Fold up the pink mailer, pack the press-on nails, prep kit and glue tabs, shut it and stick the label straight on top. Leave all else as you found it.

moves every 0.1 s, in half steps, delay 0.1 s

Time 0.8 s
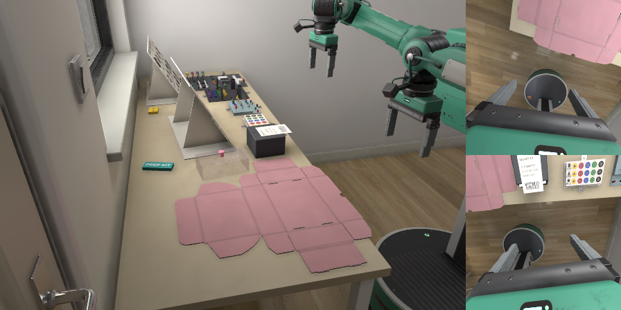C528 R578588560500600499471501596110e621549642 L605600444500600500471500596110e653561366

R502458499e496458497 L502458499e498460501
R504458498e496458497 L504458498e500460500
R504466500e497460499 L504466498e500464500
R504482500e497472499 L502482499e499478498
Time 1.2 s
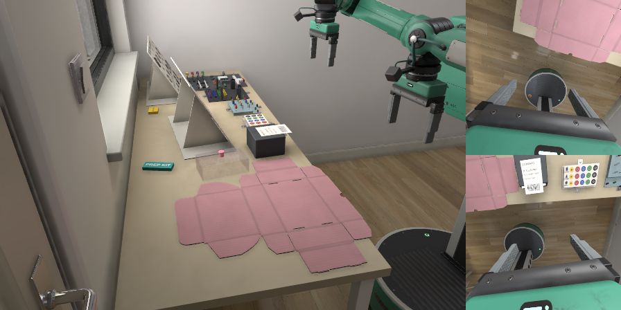C528 R578579560500600499471501596110e621540642 L605591444500600500471500596110e653551366

hold
hold
hold
hold
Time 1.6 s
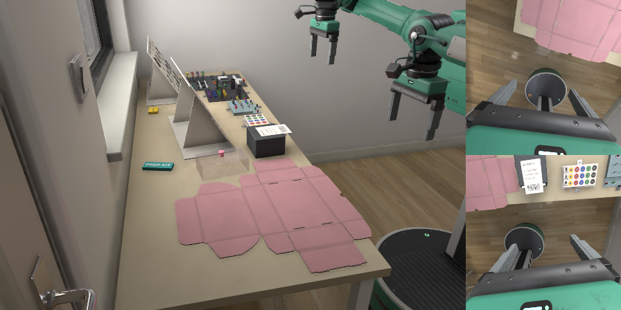C528 R578578561501600500471501596110e621537642 L604590444500600500471500596110e653549366

hold
R502496499 B504503498
B514509493
B527518488
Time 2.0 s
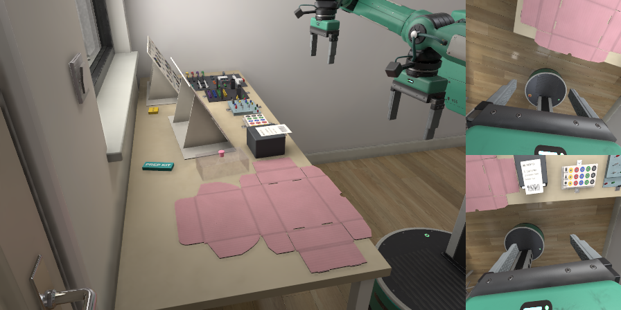C528 R578578561500600499471501596110e621537642 L604590444500600500471500596110e652549365

B538524484
B543528481
B543528480
B538524483
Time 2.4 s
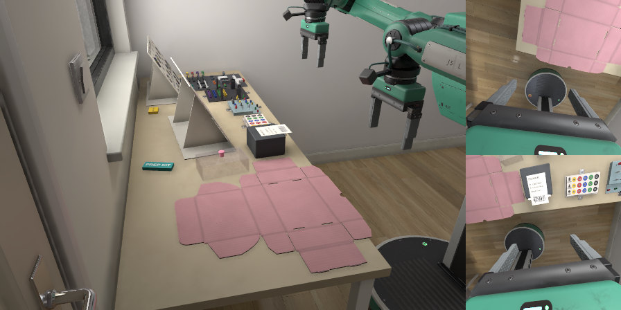C528 R566578551501600500476500597110e615536632 L586591434500600500476500597110e634549354

B528517487
B514509493
hold
hold
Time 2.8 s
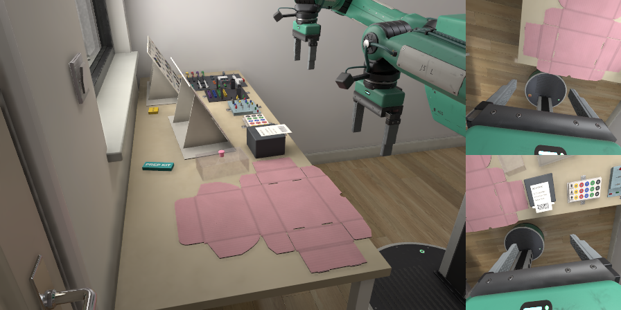C528 R560578547501600500479500598110e611537625 L576590429500600500479500598110e618548347

hold
hold
hold
L501500497
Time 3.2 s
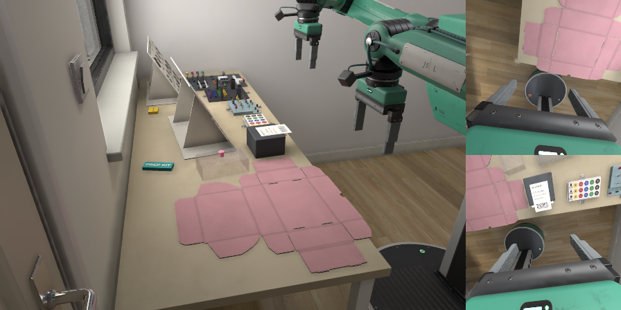C528 R561578548500600499479501598110e611536625 L577590430500600500479500598110e618549347

hold
hold
hold
L496504496
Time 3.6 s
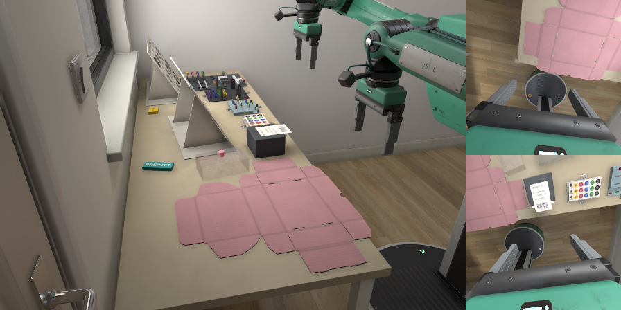C528 R561578547500600499479501598110e611536625 L577590430500600500479500598110e618549347

L468528480
R502498499500500500486 L438552466500500500489
L426564459
R504498498500500500460 L423566458500500500469
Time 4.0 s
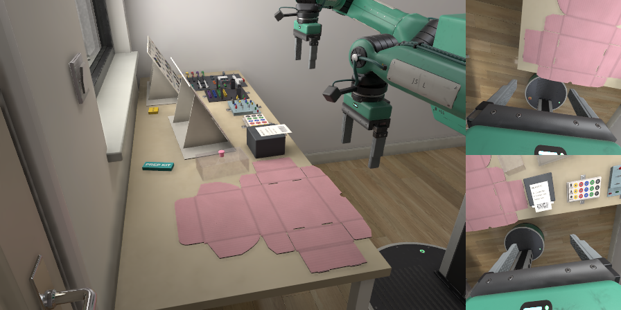C528 R561578547500600499479501598100e611537625 L568598425500600500479500598100e618552346

R504498498500500500473 L423564458
R504498498500500500466 L425564457499500503478e487528511
L425564457e483526515
R502498499500500500466 L423564458501500502478e478526522
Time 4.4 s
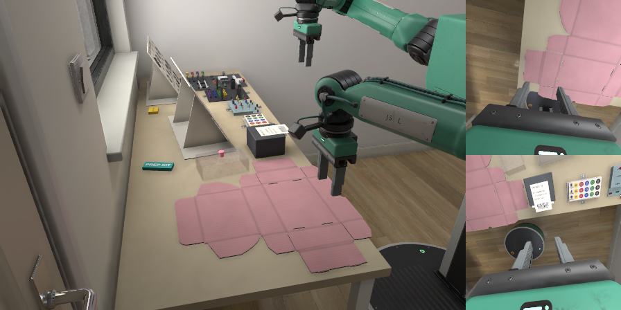C528 R561578547501600499479501598041e611537625 L550613415501600500479500598057e616560348

R502498499 L421564459
R502498499500500500480 L427560461499500503464
L453540472
L479516488
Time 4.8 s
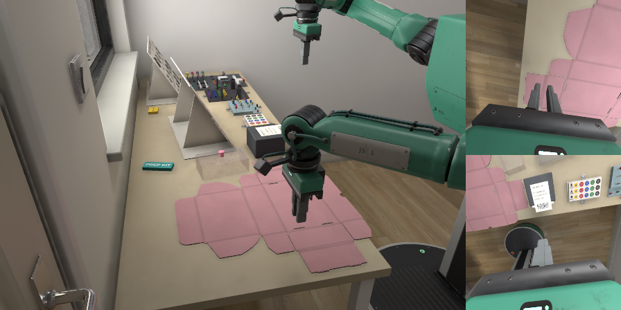C528 R561578547501600499479501598000e611537625 L534626407501600500479500598003e611566353

L494502496
hold
hold
hold
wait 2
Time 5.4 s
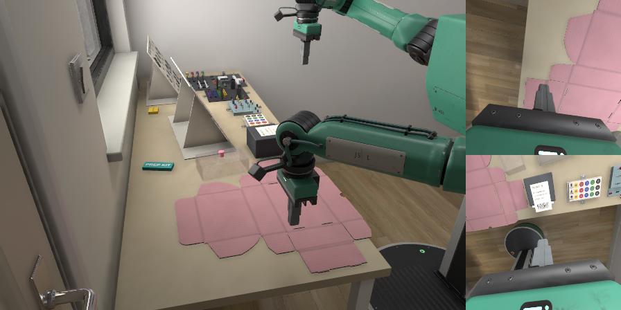C528 R561578547501600499479501598000e611537625 L532628406500600500479500598000e610567354

R505496497 L504496498
hold
R505496497 L504498498
hold
hold
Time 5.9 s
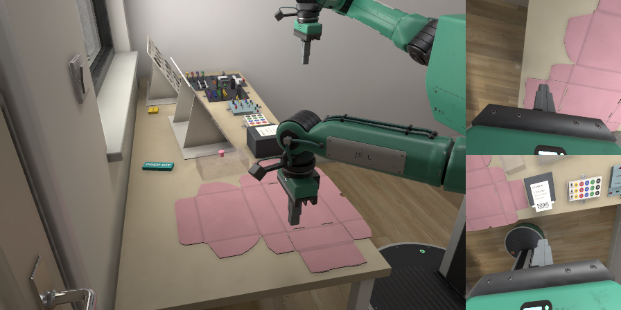C528 R561578547501600499479501598000e611537625 L532627406500600500479500598000e610567354

hold
R503498496
R502500490497502499500
R501502479492506497500
R502504468487510496500
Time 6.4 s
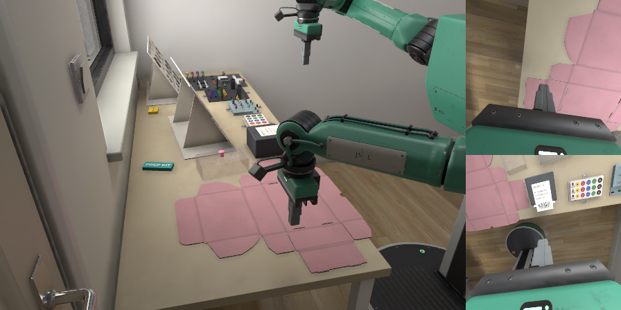C528 R561578546501600497481503598000e611536625 L532627406500600500479500598000e610567354

R502506459484512495500e488492490
R502506450480516492500e485490487
R503504438477520489500e481490485
R502504428472524485500e479492484
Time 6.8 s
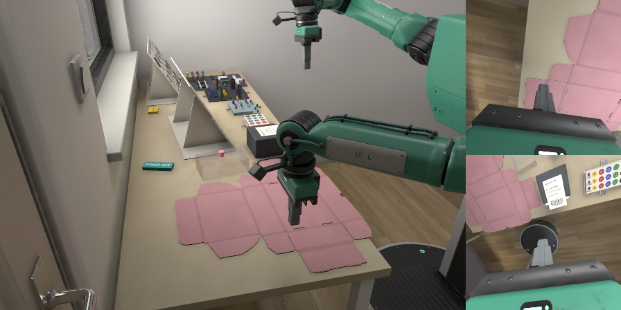C528 R561579536506598484492517598000e608535623 L532627406500600500479500598000e610567354

R501502421469528482500e474496479
R497498414467534478500e474494479
R494494407464540473500e471494477
R489490402464544469500e468496476
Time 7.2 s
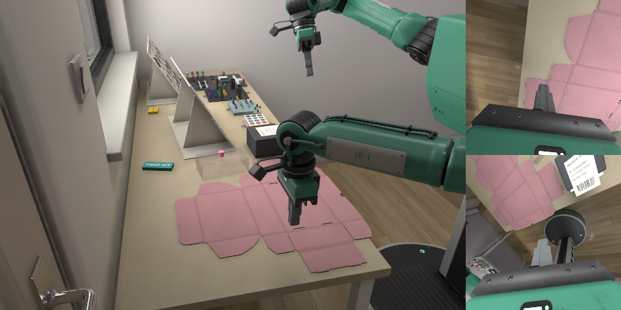C528 R561580518514590459519538591000e604534620 L532627406500600500479500598000e610567354

R483484399462548465500e466498472
R473480397462554459500e466500472
R462478401461560453500e463500467
R448478405462566447500e463500467
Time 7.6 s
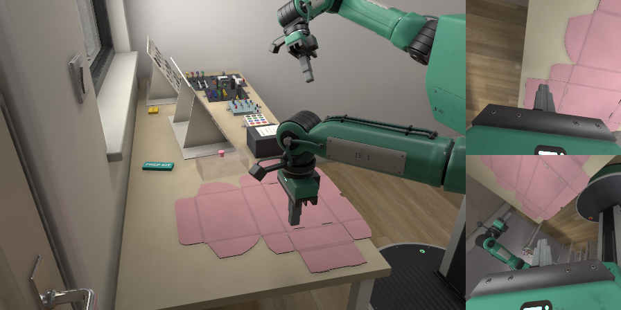C528 R556577496517570431563547562000e597533614 L532627406500600500479500598000e610567354

R436480411463570443500e462504463
R420484419463572438500e461504461
R406494433463576436500e460510460
R395506447466580432500e460514460
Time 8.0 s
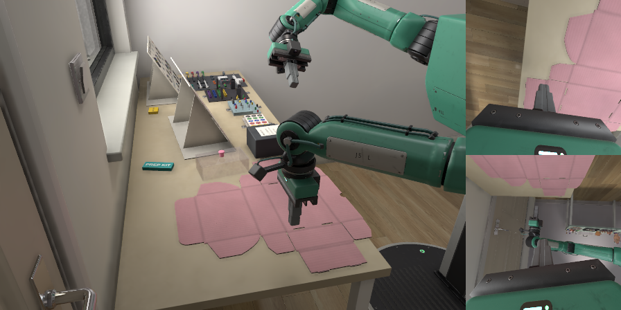C528 R539573478500544410598518509000e589532606 L532627406500600500479500598000e610567354

R388518464465582426500e459516458
R386528483464584424500e463512458
R397534500464584424500
R412534517464582424500
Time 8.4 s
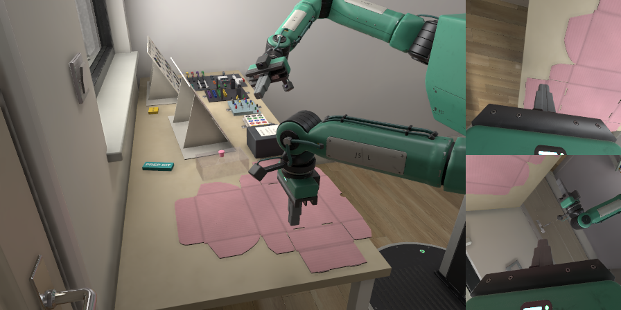C528 R515578471464531412579459454000e581534597 L532628406500600500479500598000e611567354

R425542533467582425500e480500470
R437556545470584426500
R453572555472584427500
R472582561479582430500
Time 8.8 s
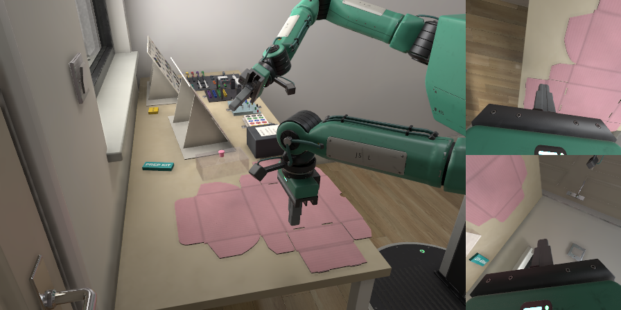C528 R499590478436542436506419441000e577534591 L533627406500600500479500598000e611567354

R493590566482582433500
R513590567486582436500e483496466
R532588569492580439500e483496466
R546578566496578444500e484498468
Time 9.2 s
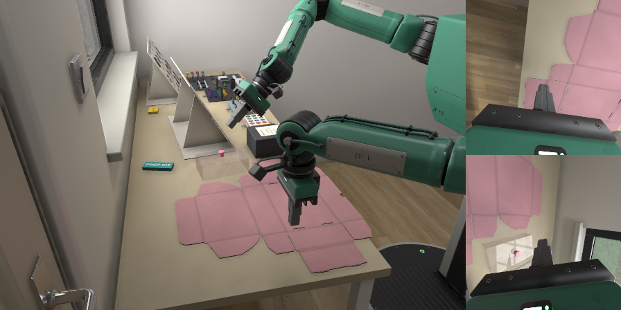C528 R499610493435570471436429470000e574534586 L532627406500600500479500598000e611567354

R535556543488578453500e481518471
R511528517477582462500e478542478
R501518506472582467500e478554482
R504516507474580470500e480558487
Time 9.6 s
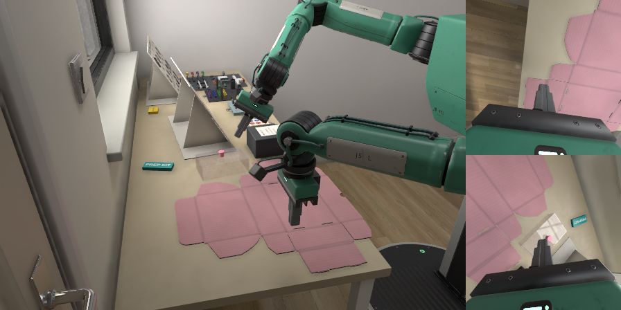C528 R504621501454588495414456526000e571538582 L533627406500600500479500598000e611567354

R508514507478574473500e484558490
R514514506482568473500e488548490
R519514506484562472500e491544491
R519510506488556475500e491546491
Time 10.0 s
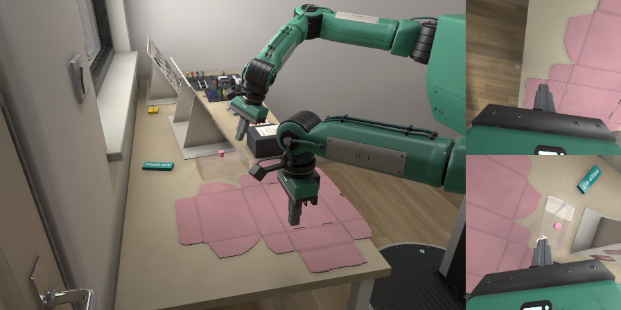C528 R506625502473596501435481574000e568549580 L533627406500600500479500598000e611567354

R519508506491548478500e495538494
R518508504492542479500e493534490
R516506505495536480500e496530491
R515504504496528484500e496526493
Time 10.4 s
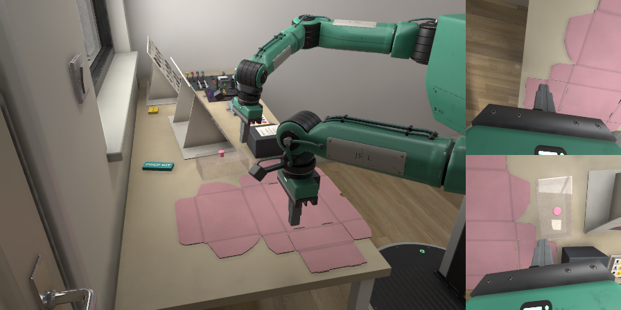C528 R509626503491600501464496593000e567557579 L532627406500600500479500598000e611567354

R513504503498522487500
R510498502498516492500
R508502503500510496500
hold
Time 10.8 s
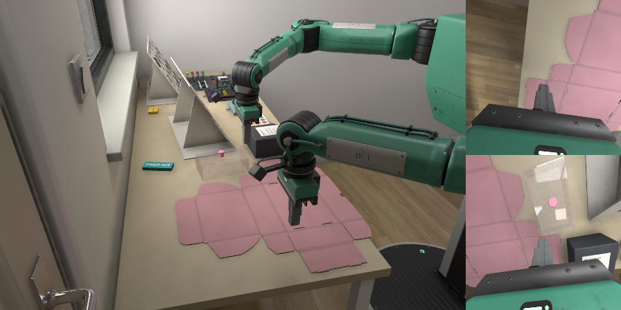C528 R511627504500600500478500598000e567561579 L533627406500600500479500598000e611567354

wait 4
R501496502
hold
hold
hold
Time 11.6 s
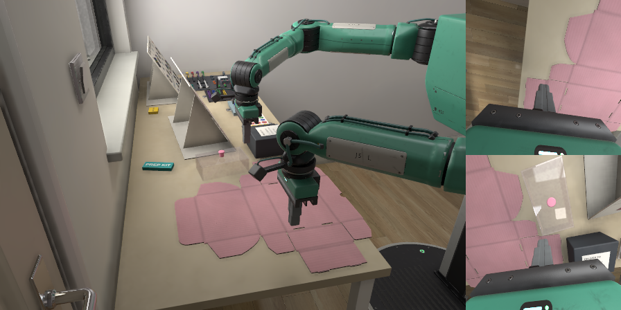C528 R511627504500600501479499598000e567561579 L532627406500600500479500598000e611567354

R512506537
R519516573
R521524588498500501500
R520532577
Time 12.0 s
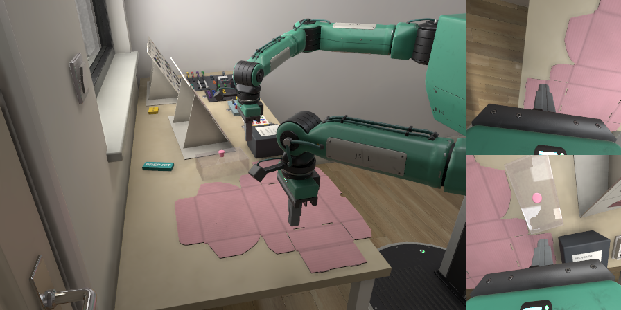C528 R513630514500600500479500598000e570562586 L532627406500600500479500598000e611567354

R513556549
R505576520
R504584504e493536486
R502576499500500500500e491528482
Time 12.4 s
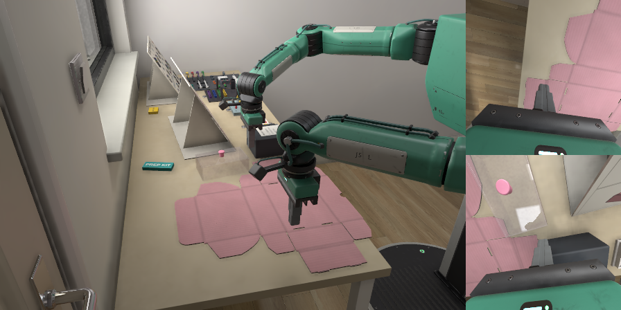C528 R516644524500600500479500598000e575568594 L532627406500600500479500598000e611567354

R502554499e492522484
R503534501e498522492
R503518501e499516494
R504512498e496508491
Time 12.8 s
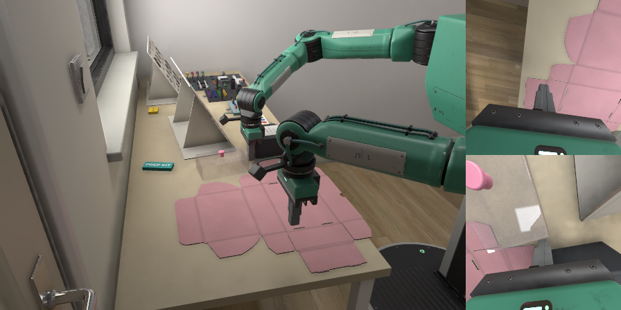C528 R515655524500600499479501598000e574573592 L532627406500600500479500598000e611567354

R502510499
hold
hold
hold
R504506498
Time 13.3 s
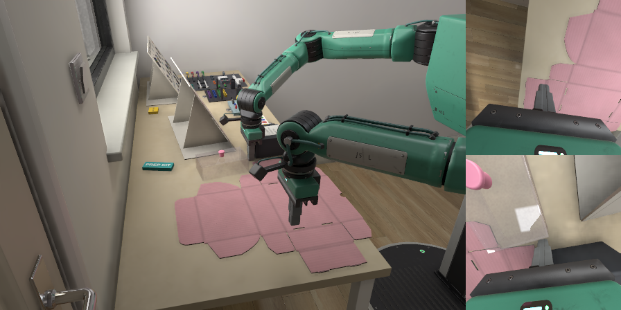C528 R515655524500600500479500598000e574573592 L533627406500600500479500598000e610567354

R504502494
R506500481 L503504496
R509500469 L504512494
R511500463 L504522489
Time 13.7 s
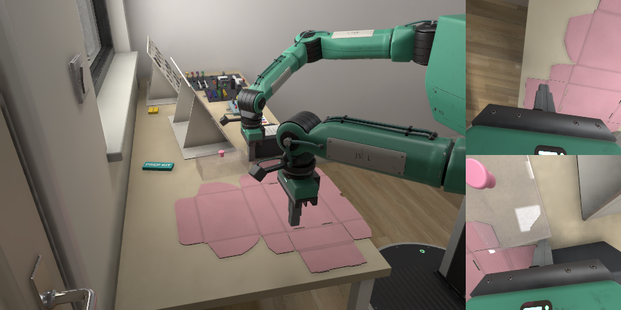C528 R516655522500600500479500598000e573573591 L533628406500600500479500598000e611568354

R511500463 L504528485
R511500463 L504528485
R508498467 L504530487
R505490479 L504530487
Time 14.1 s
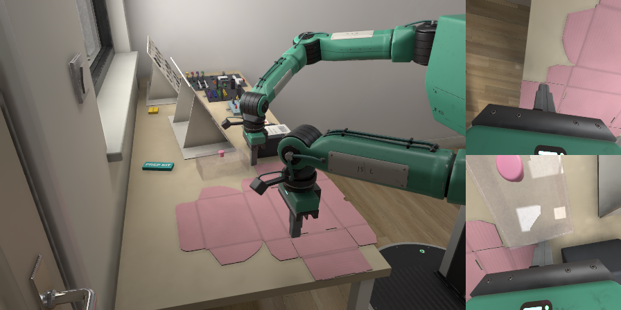C528 R518655515500600500479500598000e571573587 L533634403500600500479500598000e612571353

R502480490 L503528487
R506474468 L504528487e499512503
R511480437 L504530487e499512503
R498488425 L504530485e499514503
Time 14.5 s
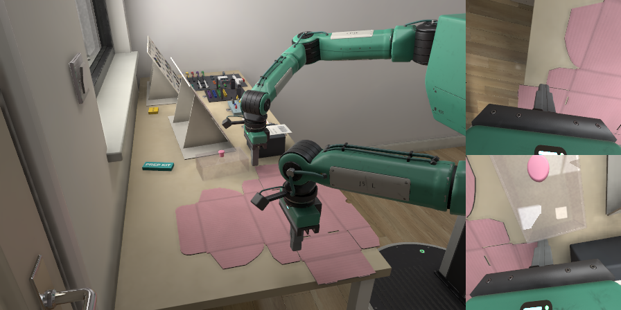C528 R519651508500600499479501598000e570572585 L533641400500600500479500598000e613574352

R481496431 L504530487e499516503
R473498455 L502520490e499510503
R475498481 L502512495500502500500
R485496496 L504502498
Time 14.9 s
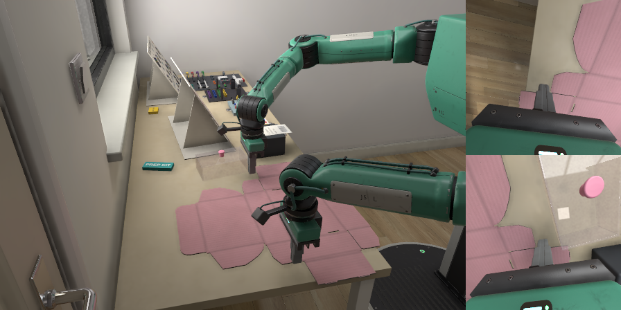C528 R514650496500600500479500598000e565573572 L533647397500600500479500598000e614576351

L503498501500500500500
L503498501
hold
hold
hold
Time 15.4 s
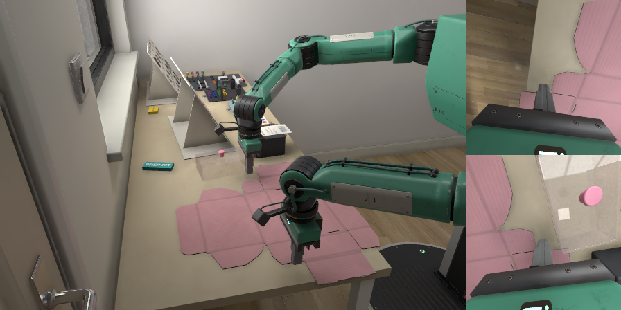C528 R513650495500600500479500598000e565573571 L534648397500600500480500598000e614576351

R501512502 L503518501
R500524500 L503538501
R500526500 L503538501
R500518500 L503524501
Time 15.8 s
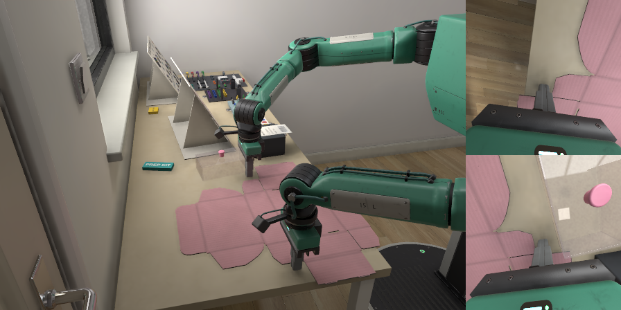C528 R513653495500600500479500598000e565575570 L534652397500600500480500598000e614578352

L503510501
hold
hold
R505504493 L500504509
R508502485500498500500e495498485 L497502517500498500500
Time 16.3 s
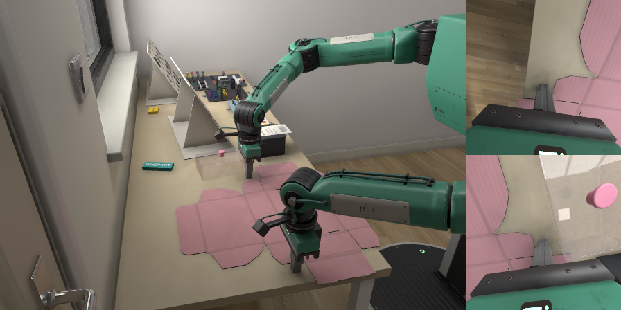C528 R513655495500600499479500598000e565576570 L534654397500600500480500598000e614580352

R510502479 L496502524
R508500480 L497500521
R506492486 L499492516
R504480491 L500480509
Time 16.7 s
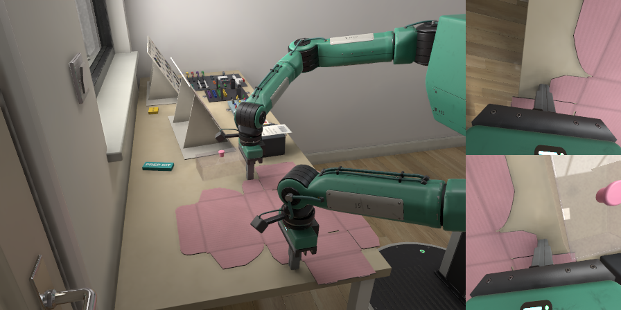C528 R514655493500600500479500598000e564575568 L533654400500600500479500598000e612580354

R504466487 L500464513e493482504
R507458483 L500456518e488480508
R508462480 L499462521e487488511
R505474484 L497476517e491494509
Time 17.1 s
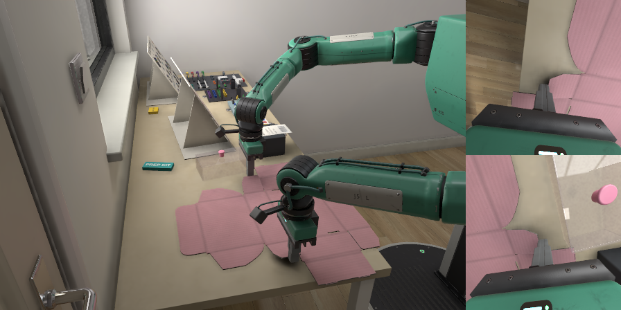C528 R514649491500600501479499598000e563572568 L533649401500600499478501598000e612577354

R501500511497500499500 L503500492e504500496
R495524534 L508522467
R496538529 L508538471
R501538506 L504538496
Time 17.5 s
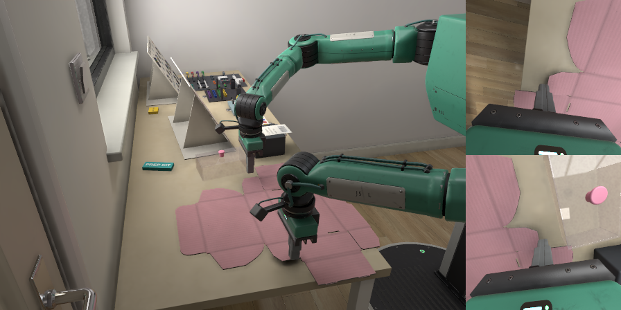C528 R513649494500600500479500598000e564572570 L533648399500600500479500598000e613576352

R504526489 L500524513
R505506484 L498506519
R506478481 L497480521
R507458479498500501500 L497458521503500501500
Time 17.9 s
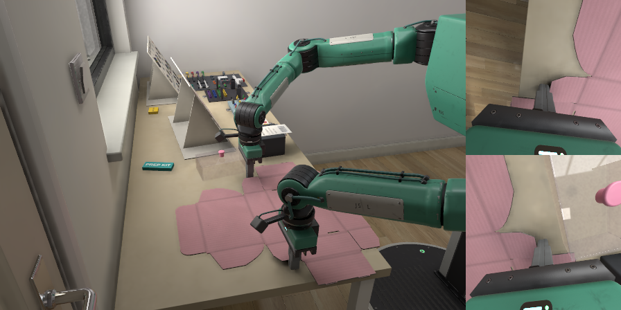C528 R514654493500600499479501598000e564575568 L533654400500600500479500598000e612580354

R510450466490500498500e496482491 L496450533510500502500
R512456456480498496500e498492496 L493456544518500504500
R513468446475498495500e501508497 L491468554525500505500
R514480439472500494500e498514492 L488480562530500505500
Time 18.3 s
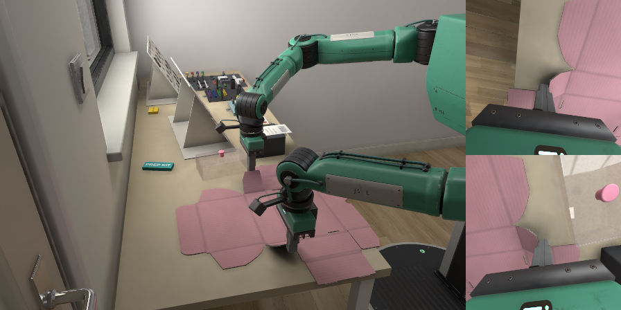C528 R515645487501600493479507598000e564572568 L532645406498600506479494597000e612577354

R514490439470500493500 L487490560530500507500e500520504
R515496441468500494500 L489496559530500507500
R516510447473500495500 L492508555526500507500
R514524453480500496500 L494526550520500504500
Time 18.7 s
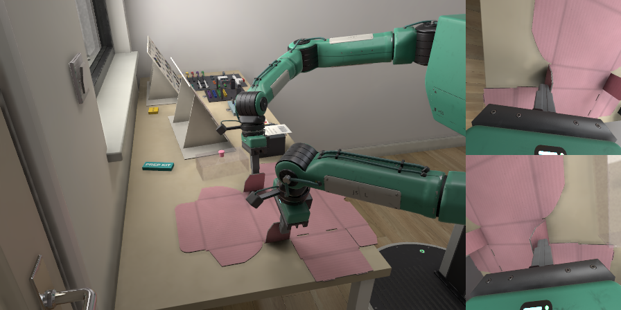C528 R518643474506596472480529594000e564576568 L529642419494596528480471594000e612580354

R509534460 L493536539510500502500
R505540470497500499500 L495540530
R506534481 L498534519
R505518493 L501518511
